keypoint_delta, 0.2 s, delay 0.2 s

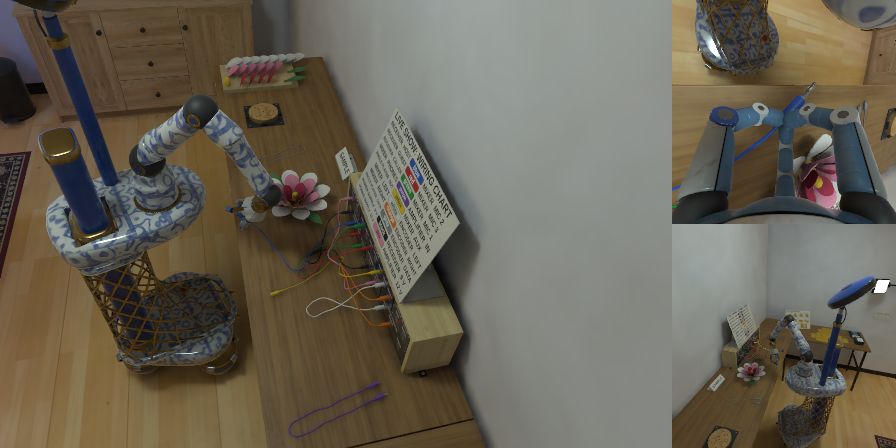R -255 1321 1219, -43 82 37, 25 -28 93, 1, tips 0 -8 133, 6 4 129, -7 7 133. Base. Camera 1430, 4 74 67, 100 -5 0

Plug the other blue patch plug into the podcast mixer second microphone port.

R508487490508498515509501506t500508495i496497497m510492492 B500500500
